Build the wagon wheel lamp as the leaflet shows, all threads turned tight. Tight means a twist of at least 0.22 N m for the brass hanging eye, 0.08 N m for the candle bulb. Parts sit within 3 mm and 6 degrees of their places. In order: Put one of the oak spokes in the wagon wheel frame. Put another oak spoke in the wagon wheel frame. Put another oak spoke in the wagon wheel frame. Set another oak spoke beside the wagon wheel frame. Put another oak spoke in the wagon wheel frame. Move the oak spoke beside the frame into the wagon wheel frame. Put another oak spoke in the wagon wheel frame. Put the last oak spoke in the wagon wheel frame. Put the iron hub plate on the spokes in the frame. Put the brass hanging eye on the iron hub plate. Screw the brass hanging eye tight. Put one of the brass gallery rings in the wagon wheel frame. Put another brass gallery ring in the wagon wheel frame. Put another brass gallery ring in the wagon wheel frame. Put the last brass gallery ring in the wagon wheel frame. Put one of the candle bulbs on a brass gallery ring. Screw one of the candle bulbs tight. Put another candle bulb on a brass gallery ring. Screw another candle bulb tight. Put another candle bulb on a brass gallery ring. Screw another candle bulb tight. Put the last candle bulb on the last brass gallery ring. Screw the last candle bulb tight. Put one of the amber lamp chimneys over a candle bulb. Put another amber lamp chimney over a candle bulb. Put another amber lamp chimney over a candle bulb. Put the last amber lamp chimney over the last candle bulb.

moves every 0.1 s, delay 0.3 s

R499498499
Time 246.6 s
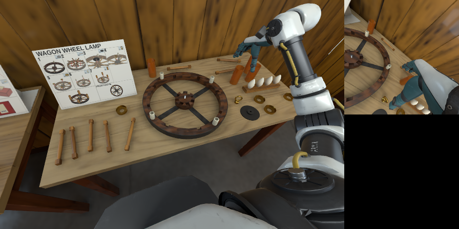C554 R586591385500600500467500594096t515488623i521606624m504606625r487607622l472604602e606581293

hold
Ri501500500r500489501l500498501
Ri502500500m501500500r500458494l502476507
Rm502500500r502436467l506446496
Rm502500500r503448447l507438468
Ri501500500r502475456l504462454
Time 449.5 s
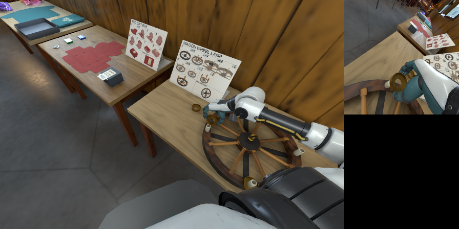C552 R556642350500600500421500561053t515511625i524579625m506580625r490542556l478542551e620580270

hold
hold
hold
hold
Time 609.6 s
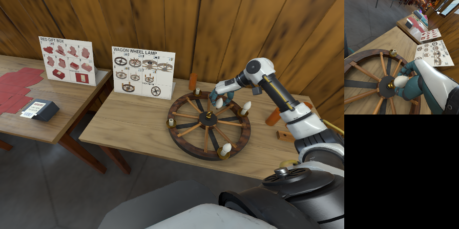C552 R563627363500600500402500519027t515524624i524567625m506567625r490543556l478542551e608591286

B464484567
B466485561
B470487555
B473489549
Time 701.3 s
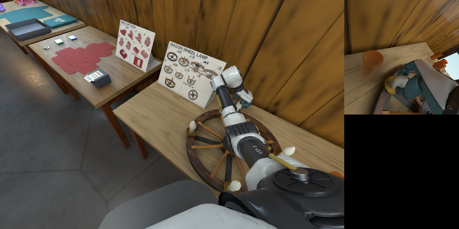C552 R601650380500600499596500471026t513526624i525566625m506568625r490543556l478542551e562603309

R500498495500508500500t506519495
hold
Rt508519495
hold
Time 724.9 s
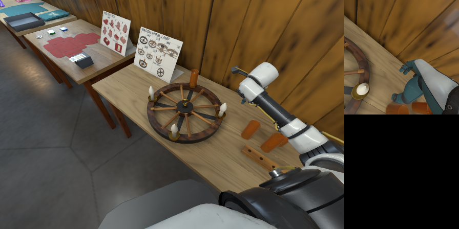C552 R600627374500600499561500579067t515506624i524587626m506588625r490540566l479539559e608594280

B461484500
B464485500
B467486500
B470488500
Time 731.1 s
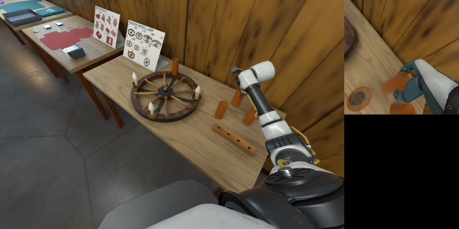C552 R601633394499600499534501594047t515515625i524576626m506577625r490541557l479540552e591603292

R448474501501484500500
R448476497500485500500
R450478493500487500500
R455481492500489500500
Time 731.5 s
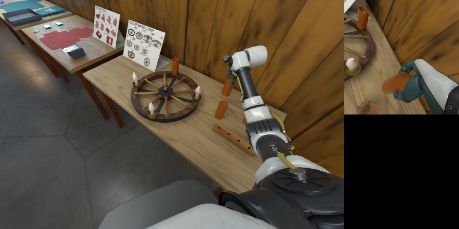C552 R582621404500600500507500600047t515515625i524576626m506577625r490543556l478542551e577602305

R464485493500492500500
R476489495500495500500
hold
R497497498t502512498
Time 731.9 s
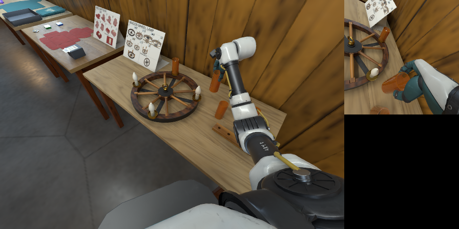C552 R563614402500600500490500599047t515515625i524576626m506577625r490543556l478542550e568603308

hold
hold
hold
B495501499
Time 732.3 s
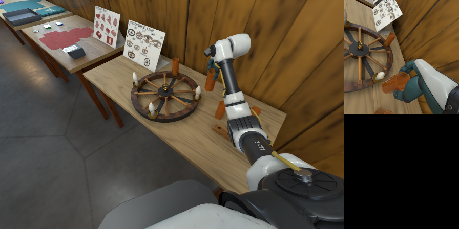C552 R559612401500600500487500599047t515515624i524576626m506576625r490543556l478542550e566603308

B489501497
B489501497
hold
hold
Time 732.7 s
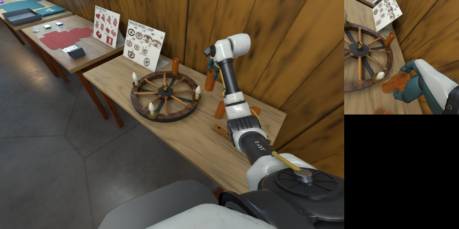C552 R559613401500600499487501599047t516515624i524576626m506576625r490543556l478542550e567603306

hold
Rt500512499
hold
hold
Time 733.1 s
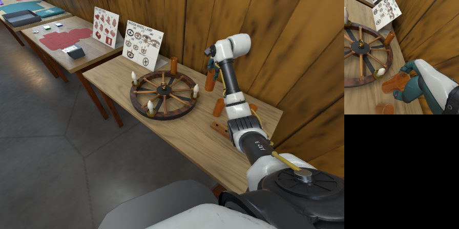C552 R559612402500600500487500599047t516515624i524576626m506576625r490543556l478542550e565603310

hold
hold
hold
hold
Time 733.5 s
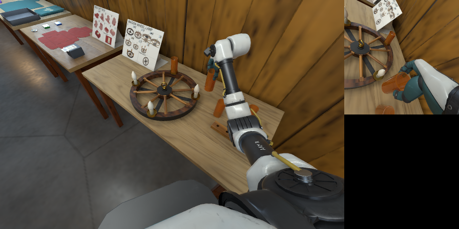C552 R559612401500600500487500599047t515514624i524576626m506576625r490543556l478542550e566603308

hold
R490498507500495500500
R480497516500490500500
R473497522500487500500
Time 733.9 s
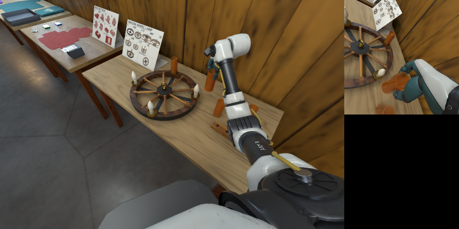C552 R559612401500600500487500599047t515514624i524576626m506576625r490543556l478542550e566603308

R472498524500485500500
R475498521500486500500
R480497517501490500500
R488497509501495500500
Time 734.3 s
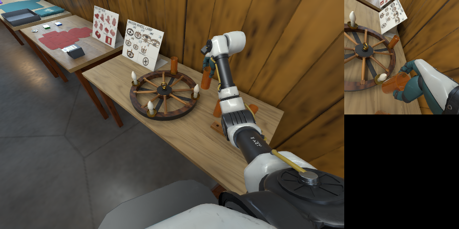C552 R553612407500600499476501597047t515514624i524576626m506576625r490543556l478542550e559599313

R496497502501498500500
R499498498
hold
hold
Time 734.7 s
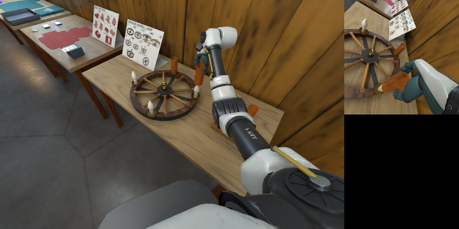C552 R545612414500600499462501593047t515514624i524576626m506576625r490543556l478542550e552592319

R499510499
R499522499
R499531498
R499532499
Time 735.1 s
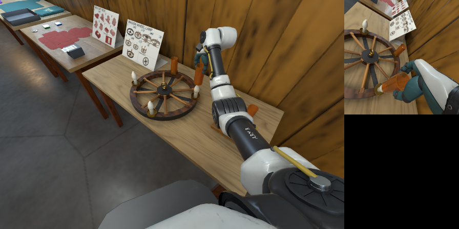C552 R545612415500600500462500592047t515514624i524576626m506576625r490543556l478542550e552592319

R500533498
R500531498
R500526498
R499520499
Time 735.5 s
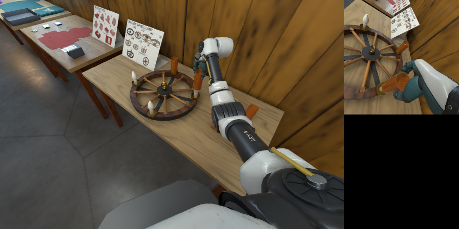C552 R545626415500600499462501592047t515514624i524576626m506576625r490543556l478542550e552597316

R499510498
R499502498
hold
hold
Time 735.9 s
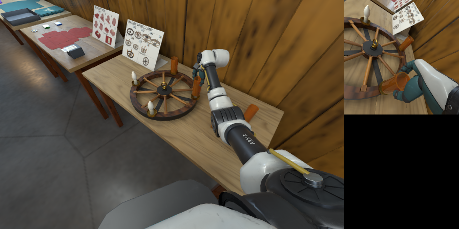C552 R545635415500600499462501592047t515514624i524576626m506576625r490543556l478542550e552599315

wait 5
R499499498
R499501498
R499503498
R500504499
R500504499
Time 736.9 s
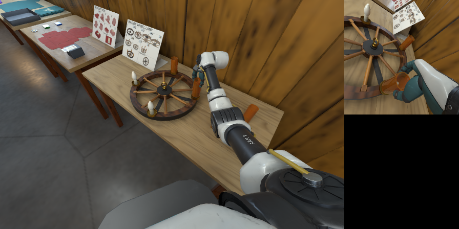C552 R545637415500600500462500592047t515514624i524576626m506576625r490543556l478542550e552599314

R499504498
R499504498
R499504498
R499503499
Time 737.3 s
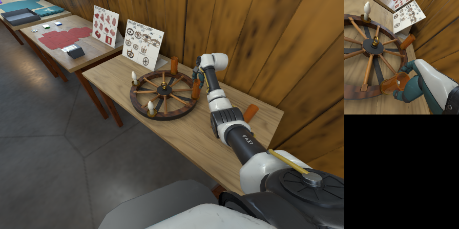C552 R545639415500600500462500592047t515514624i524576626m506576625r490543556l478542550e551599314

hold
hold
R500498498
hold
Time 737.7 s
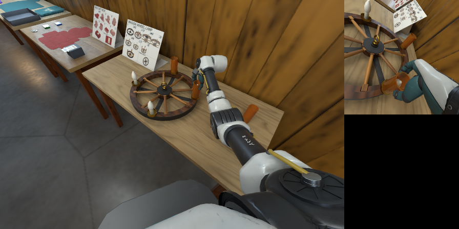C552 R545641415500600500462500592047t515514624i524576626m506576625r490543556l478542550e551600314

Rt499511499i499495499m500495499
Rt500504500i500498500m500498500
Rt500499500i500501500m500501500
Rt501497500i500503500m500503500
Rt501496500i500505500m500505500
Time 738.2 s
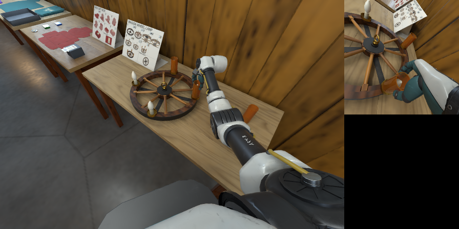C552 R545641415500600500462500592047t515514624i524576625m506576625r490543556l478542550e551600314

Rt500491500i500511500m500511500r500498504l500499503
Rt500494500i500509500m500508500
Rt500497500r500498507l501498506
Rr500500504l500499503
R499496499r500500504
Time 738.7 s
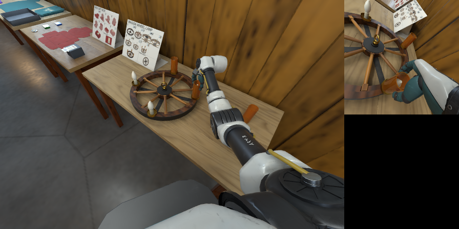C552 R545641415500600500462500592062t515507625i524584626m506585626r490542557l478541552e551600314

R499495499r500500502l500500502
R499487498r500500502
R500478498r500500502
R511475498l501500502
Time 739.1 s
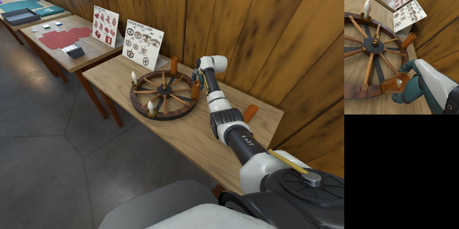C552 R545641415500600500462500592066t515506625i524588626m506587626r490541563l478540556e551600314

R524480498r500499501
R538493496r500499501
R546503495l500499501
R547510487
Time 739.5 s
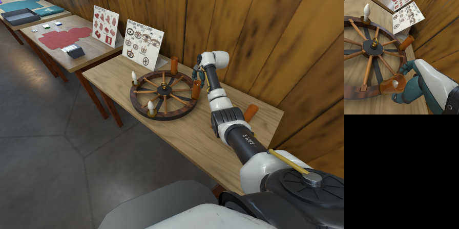C552 R548634415500600500462500592066t515506625i524588626m506587626r490541565l479540558e555598315

R544510478
R536510467
R529508459
R519507455
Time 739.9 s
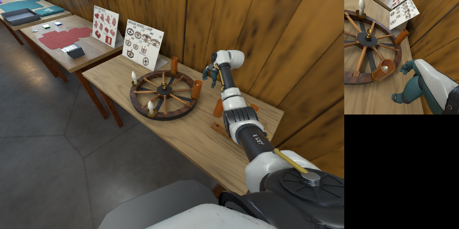C552 R565636411500600500462500592066t515506625i524588626m506587626r490540566l479539560e568600310

R513505455
R508504462
R505503471
R502501482
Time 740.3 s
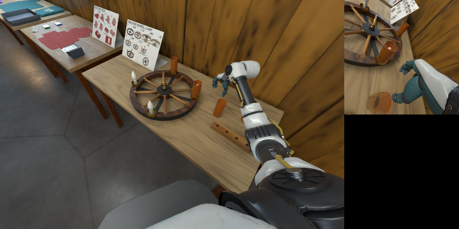C552 R576640396500600500462500592066t515506625i524588626m506587626r490540566l478539560e587606293

hold
hold
hold
hold
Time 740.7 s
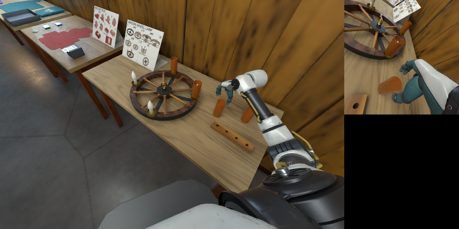C552 R578641386500600500462500592066t515506625i524588626m506587626r490540566l479539560e596605286

hold
R499511499
R499523499
R499528498
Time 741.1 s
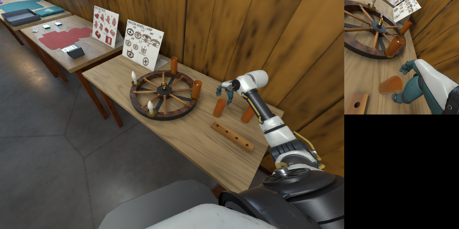C552 R578641386500600500462500592066t515506625i524588626m506587626r490540566l479539560e596605285

R499522499
R499512499
hold
hold
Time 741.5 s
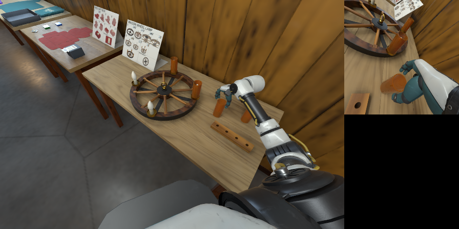C552 R578650386500600500462500592066t515506625i524588626m506587626r490540566l479539560e593609285

hold
Rt500504500i500495500m500495500
hold
Rt500504500m500495500
Rt500504500i500495500m500495500
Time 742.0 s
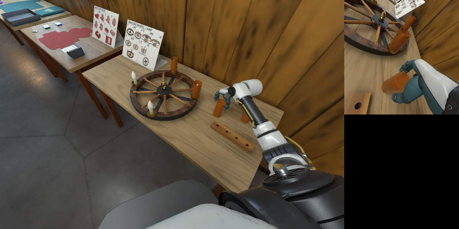C552 R578652386500600500462500592066t515506625i524588626m506587626r490540566l479539560e592609285

Rt499504500i500495500m500495500
Rt499504500i500495500m500495500
Rt500504500i500495500m500495500
Rt500504500i500495500m500494500
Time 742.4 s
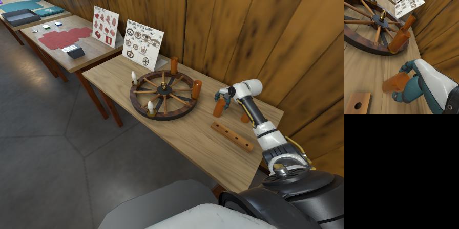C552 R578652386500600500462500592055t516511625i524581626m506580626r490540566l479539560e592609284

Rt500499500i500498500m500500499
Rt500504499m500498499
Rt501510499i499497500m500497499r500500497l501501498
Rt501514498i499495499m500495499
R499491499t501512499m500494499r500500497l501500497
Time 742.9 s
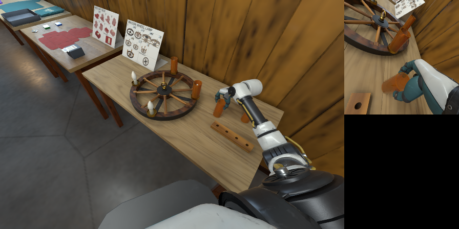C552 R578652386500600500462500592049t515512625i524576626m506576625r490540566l479539560e592609284

R499478499500499500500t500512499i499493499m500492499r500500497l501500497
R500462499501497500500r500500497
R500450499500494500500r500500497l500500498
R498444500500491500500t500513498m500494498r500500497l500500498
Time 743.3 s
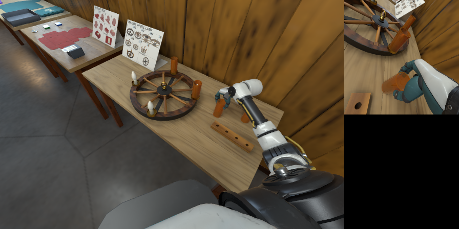C552 R578651386500600500462500592047t515515624i524576625m506576625r490540563l479539557e593608285

R494442501500490500500
R484447503500489500500r500501497l500501498
R471454506500487500500
R458467510500486500500
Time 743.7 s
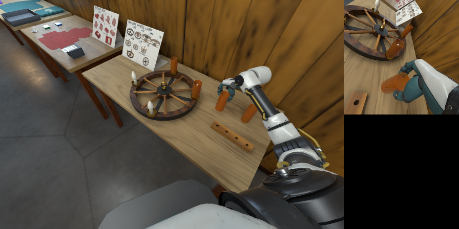C552 R577632386500600500453500588046t515514624i524576626m506575626r490540560l479539554e600599289

R450480513500486500500t501513499r499501499l500501498
R445490513499486500500
R443495513499485500500
R444496510500485500500r500501499l500501499
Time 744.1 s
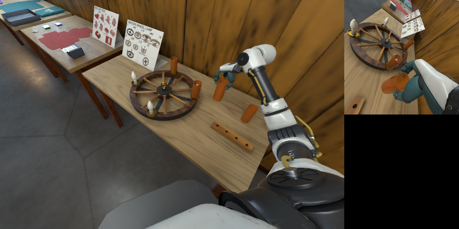C552 R565616389500600500438500579046t515514624i524576626m506575625r490541557l479540552e586600301

R444496506501485500500
R443496501501484500500
R443496498500484500500
R443495494500485500500
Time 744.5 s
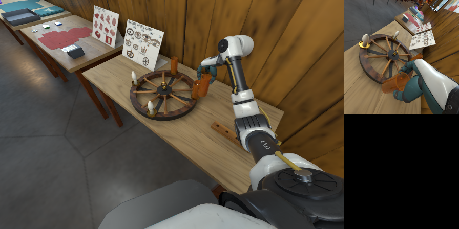C552 R543614394500600499424500564046t515514624i524576626m506575625r490542556l478542551e564601311

R444495491500485500500
R444496488500486500500
R445496485500486500500
R444496482501487500500
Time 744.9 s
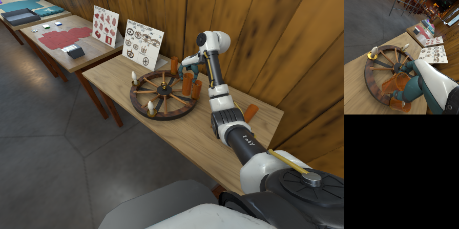C552 R521613394500600499411501546046t515514625i524576626m506575625r490542556l478542550e546599315

R445496481500487500500
R448496480500489500500
R450496480500490500500
R457497481500492500500
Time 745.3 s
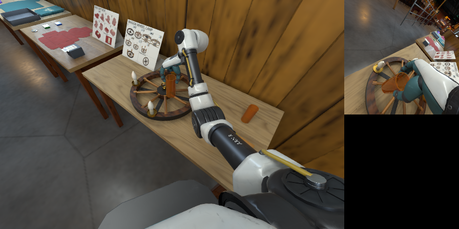C552 R499613388501600500404501529046t515514625i524576626m506575625r490542556l478542550e530598313

R466496484500494501500
R478497489500496501500
R490498495
R497498498
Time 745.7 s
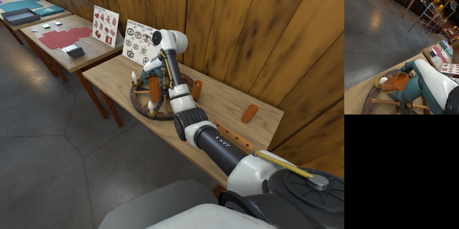C552 R482612382501600500401501517046t515514625i524576626m506575625r490542556l478542550e520597311

hold
hold
R499510498
R498522498
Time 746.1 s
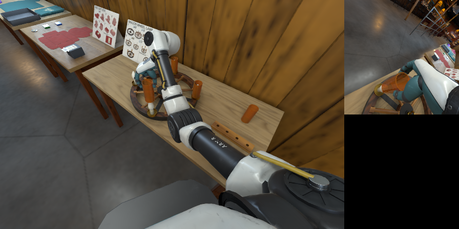C552 R476612380500600500401500513046t515514625i524576626m506575625r490542556l478542550e516596310

R498532498500500499500
R499533499501500499500
R499535499
R500533498
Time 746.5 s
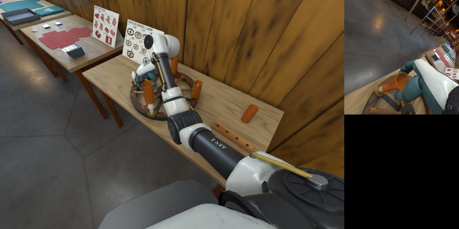C552 R476618380500600500401500513046t515514625i524576626m506575625r490542556l478542550e516599308

R500527498
R500520498
R499510499
hold
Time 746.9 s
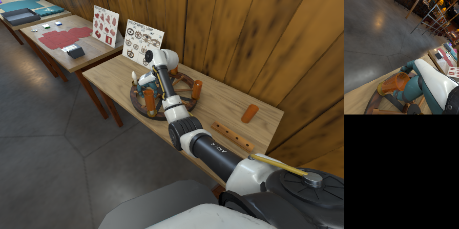C552 R476632379501600500401501513046t515514625i524576626m506575625r490542556l478542550e517603305

hold
hold
hold
R499499499
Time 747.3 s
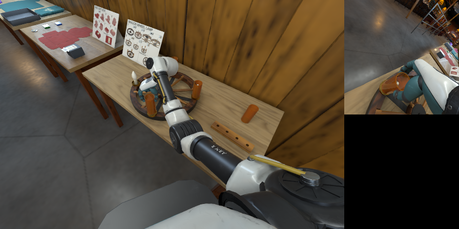C552 R476636380501600500401501513046t515514625i524576626m506575625r490542556l478542550e517604304

R499501499
R500503499
R500504498
R500505498
R499505499
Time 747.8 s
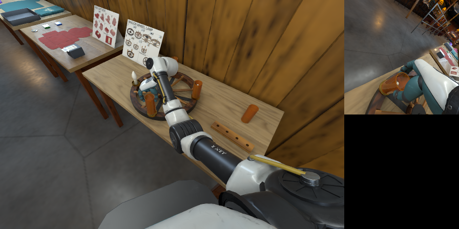C552 R476637380501600500401501513046t515514625i524576626m506575625r490542556l478542550e517604304

R499504499
R499504499
R500503498
R500502498
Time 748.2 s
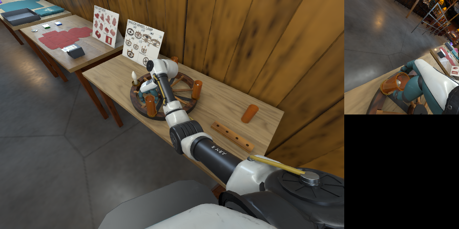C552 R476640380501600500401501513046t515514625i524576626m506575625r490542556l478542550e518605304

hold
hold
hold
hold
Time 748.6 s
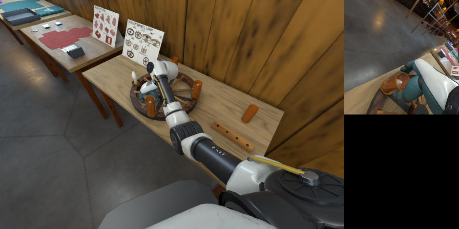C552 R476641380501600500401501513046t515514625i524576626m506575625r490542556l478542550e518605304

hold
R499500499
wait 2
Rt500511499i500494499m500495499r500501500
Rt500505500i500498500m500498500
R500499499t500499500i500501500m500501500r500499500
Rt500498500i500503500m500503500r500499500
Rt500496500i500505500m500505500
Rt500490500i499512500m500512500r500499502l500499501
Rt500493500i500509500m500509500r500499506l501498505
Rt500497500r500499505l500498504
Rl501498506
